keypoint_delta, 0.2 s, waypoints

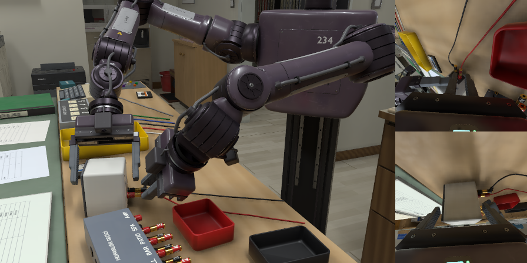R -175 304 633, 10 71 -70, 99 0 14, 102. L -91 320 613, -53 70 47, 11 61 -79, 18. Camera 368, 0 32 95, 100 0 0

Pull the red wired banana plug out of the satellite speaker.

R500500501539500504460500493 L500500500
